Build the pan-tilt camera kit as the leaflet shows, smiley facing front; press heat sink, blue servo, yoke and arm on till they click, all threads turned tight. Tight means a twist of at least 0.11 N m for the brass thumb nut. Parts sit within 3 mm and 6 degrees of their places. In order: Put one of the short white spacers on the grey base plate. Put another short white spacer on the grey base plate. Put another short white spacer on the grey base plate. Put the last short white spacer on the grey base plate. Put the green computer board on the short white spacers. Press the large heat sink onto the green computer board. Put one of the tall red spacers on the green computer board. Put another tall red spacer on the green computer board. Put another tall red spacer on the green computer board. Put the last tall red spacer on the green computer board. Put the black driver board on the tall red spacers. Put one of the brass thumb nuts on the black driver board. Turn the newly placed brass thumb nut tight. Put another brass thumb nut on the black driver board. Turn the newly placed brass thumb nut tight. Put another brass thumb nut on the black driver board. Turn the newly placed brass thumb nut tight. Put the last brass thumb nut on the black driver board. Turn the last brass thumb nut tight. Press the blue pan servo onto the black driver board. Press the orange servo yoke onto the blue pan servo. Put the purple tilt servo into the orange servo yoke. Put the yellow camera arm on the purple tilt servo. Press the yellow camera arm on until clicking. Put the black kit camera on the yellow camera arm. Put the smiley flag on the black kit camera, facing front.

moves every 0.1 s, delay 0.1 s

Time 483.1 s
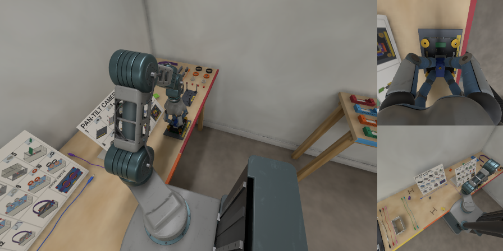C551 R483668397500600501543501410027t500477656i523500656m500523656r477500657e465558342 E426550

Rt500518491i469497481m501470482r529497483
R501502501499500500500t500528483i457497467m501458468r542497469
R501504501t500529482i456497465m500457466r543497468
R501504501i456497465m500457466r543497467
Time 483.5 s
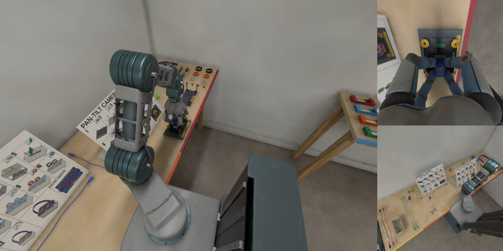C550 R483668397500600500543500410026t500478655i523500656m500523656r478500656e466558343 E426550

R500505501t500528483i456497465r543497468
R500507501i456497465r543497468
R500509501i456497465r542497468
R500511501t500528482i457500467r543500466
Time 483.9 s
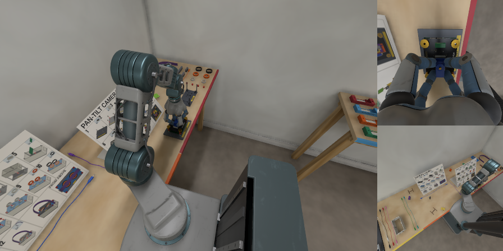C550 R483668398500600501543500410025t500478655i522500656m500522656r478500656e466558344 E426550

R500512501
R500514501
R501515501
R500501502
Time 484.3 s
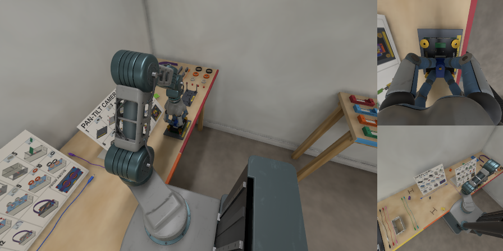C550 R483669398500600501543501410025t500478655i522500656m500522656r478500656e466558345 E426550

hold
hold
R501502501
hold
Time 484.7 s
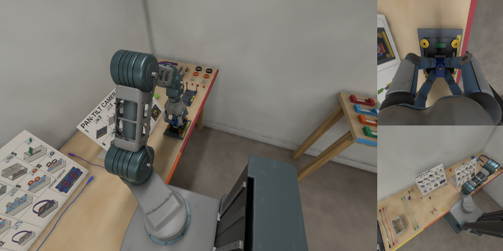C550 R483668397500600500543500410025t500478655i523500656m500522656r478500656e466558344 E426550

hold
R502500502t500522488i465500477m500465477r535500477
R502498502t500508496i487500494m500487494r513500494
R502494502t500499500i501500500m500501500r499500500
R502488502t500497500i503500500m500503500r497500500
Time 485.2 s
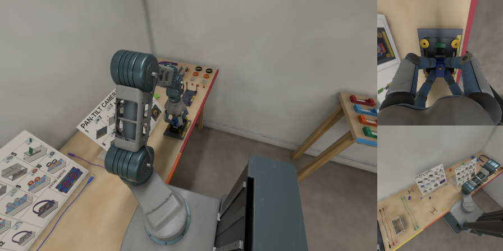C551 R483668397500600500543500410027t500477655i524500656m500524656r477500656e466558343 E426550

R501480501t500496500i504500500m500504500r496500500
R500474500t500482501i518500500m500517500r482500500
R500476499t500481501i519500500m500519500r480500500
R500480500t500486501i515500500m500515500r485500500
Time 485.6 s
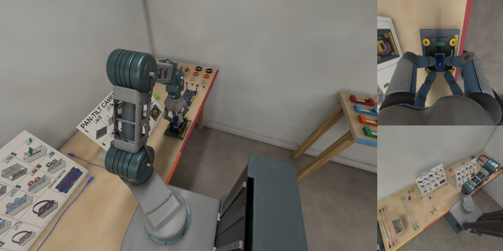C550 R484661398501600501543501410041t500470656i530500657m500530657r470500657e465556340 E426550

R500488500i506500500m500507500
Rt500499501m500502501
Rr500500501
hold
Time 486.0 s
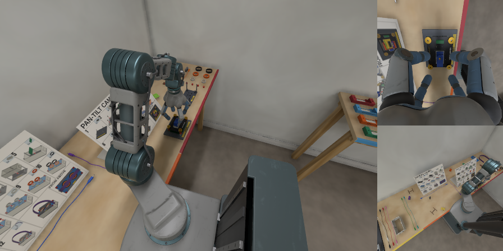C551 R484656397500600501543500410069t500456657i544500657m500544657r456500657e464555338 E426550

hold
R495488498500491500500t500488500i512500501m500512500r488500500
R490476495500480500500
R486467493500473500500t500490500
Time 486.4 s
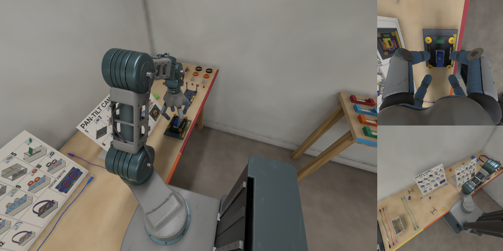C551 R482653397500600501551500414080t500450658i549500657m500549658r451500658e462553334 E426550

R485464493500470500500i505500500
R484462494499469500500
R484461493499469500500
R484461493499469501500
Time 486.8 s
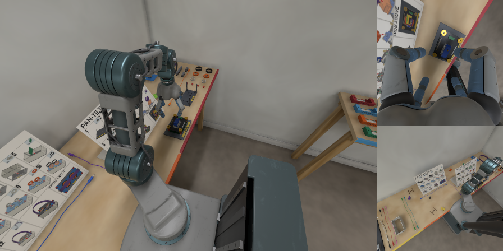C551 R477639394501600501579500439093t500444658i556500658m500556658r444500658e459551328 E426550

R484462493500468501500
R482464493500468500500
R479465493499469500500
R474469495499469500500
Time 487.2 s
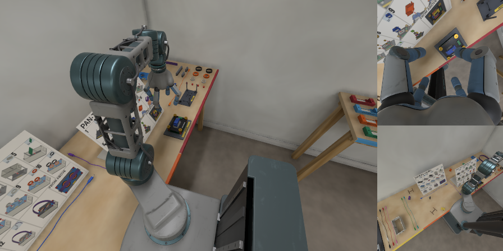C551 R469621391500600501599500487093t500444658i556500658m500556658r444500657e456548319 E426550

R470473496499469500500
R465480496500469500500
R462485497500469500500
R460491498500469500500
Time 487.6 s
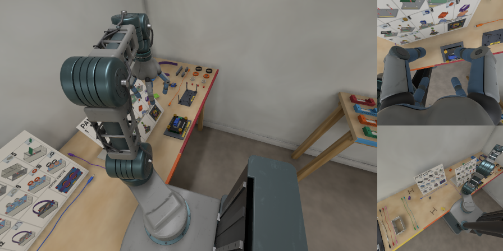C551 R457612389500600501597500526093t500444658i556500658m500556658r444500657e455548317 E426550

R459496500499469500500
R458499500499469500500
R458499500500468500500
R458499500500468501500
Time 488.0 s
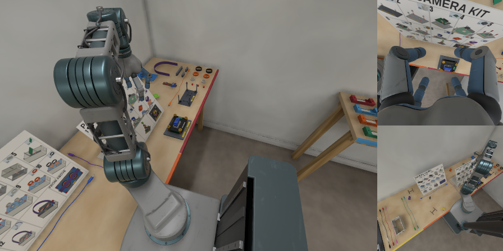C551 R438609389500600500571500570093t500444658i556500658m500556658r444500657e450549318 E426550

R458499499500469501500
R459499500500469500500
R458499500500469500500
R458500499500469500500
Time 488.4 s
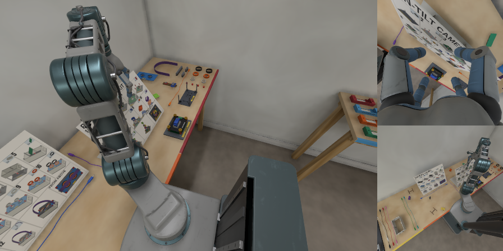C551 R420608389500600500532500595093t500444658i556500658m500556658r444500657e445550323 E426550

R459500500501469500500
R459500500501469500500
R458500499500469500500
R458500499500469500500
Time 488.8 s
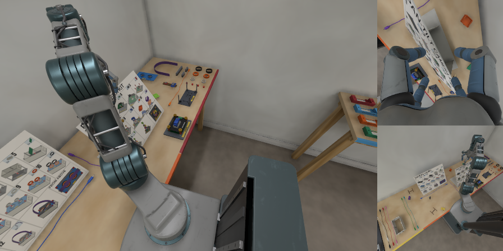C551 R403608389500600500487500599093t500444658i556500658m500556658r444500657e438553329 E426550

R458501499500469501500
R458501499500469501500
R458503500500469501500
R460509501500469501500
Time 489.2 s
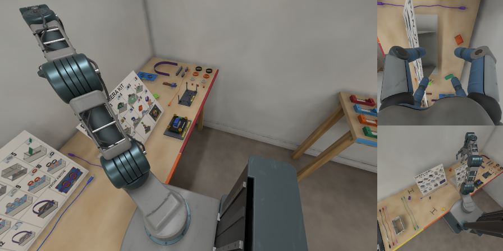C550 R385608389500600500444500583093t500444658i556500658m500556658r444500657e428559335 E426550

R463517501500470501500
R468528501500477500500
R473538502501486500500
R481547503501493501500
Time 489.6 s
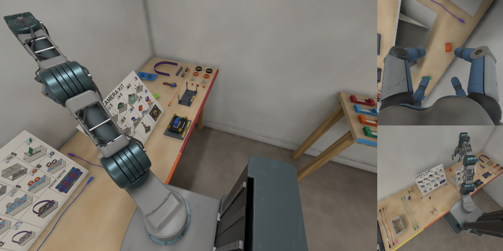C551 R370617389500600500418501557093t500444658i556500658m500556658r444500657e419567339 E426550

R488551503
R492553502
R493554502
R493554503
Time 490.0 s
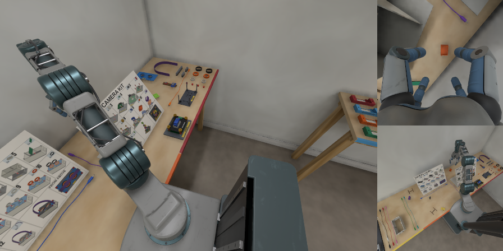C551 R365638390500600500415500553093t500444658i556500658m500556658r444500657e416570340 E426550

R494553503
R495549502
R495544502
R496535502
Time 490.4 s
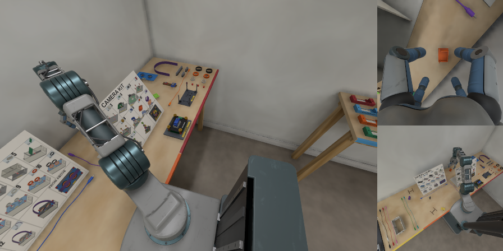C551 R362658391500600500415500553093t500444658i556500658m500556658r444500657e413575343 E426550

R497527501
R499514501
hold
R500500500
